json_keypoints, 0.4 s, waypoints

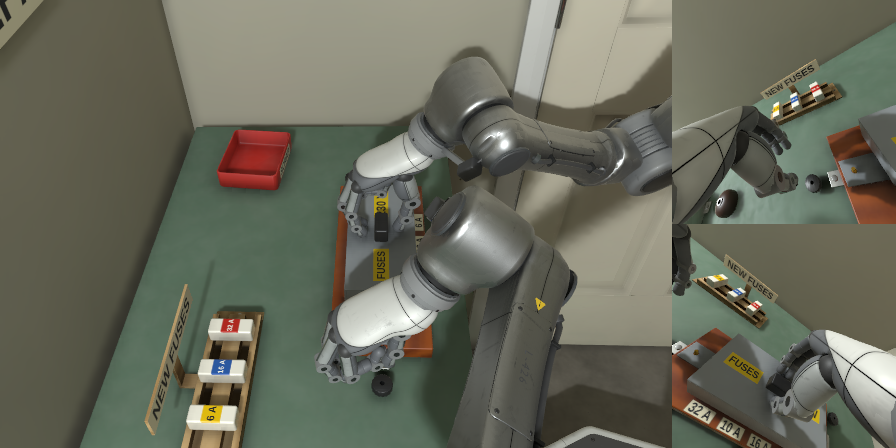R 544 -88 93, 0 0 -100, 95 30 0, 35, tips 14 25 134, 25 76 135, 7 77 135, -11 43 71. L 494 132 85, 0 0 -100, -83 -55 0, 37, tips 14 -24 134, 25 -77 135, 7 -77 136, -11 -43 71. Base. Camera 365 506 713, 27 -65 -71, -94 -35 -4
{"right": {"points": [544.1, -87.9, 212.9, 517.8, -96.4, 92.9, 570.8, -79.9, 92.9], "thumb": [14.3, 24.8, 134.0], "index": [25.3, 76.4, 135.2], "middle": [6.7, 76.6, 135.3], "ring": [-10.7, 43.3, 71.0]}, "left": {"points": [493.6, 131.3, 205.1, 469.8, 116.2, 85.0, 517.3, 147.6, 85.2], "thumb": [14.2, -24.0, 134.3], "index": [25.4, -77.0, 135.5], "middle": [6.8, -77.3, 135.7], "ring": [-10.6, -43.0, 71.1]}, "base": [0.0, 0.0, 0.000]}

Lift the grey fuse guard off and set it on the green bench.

{"right": {"points": [544.3, -88.9, 212.0, 523.9, -95.6, 92.0, 565.1, -82.7, 92.1], "thumb": [15.5, 29.7, 134.0], "index": [25.3, 69.5, 135.2], "middle": [6.7, 67.9, 135.4], "ring": [-10.7, 43.3, 71.1]}, "left": {"points": [522.6, 138.4, 207.1, 495.6, 128.2, 87.1, 549.2, 148.2, 87.0], "thumb": [14.7, -24.1, 134.4], "index": [25.4, -77.1, 135.4], "middle": [6.8, -78.0, 135.8], "ring": [-10.6, -43.0, 71.2]}, "base": [0.0, 0.1, 0.000]}
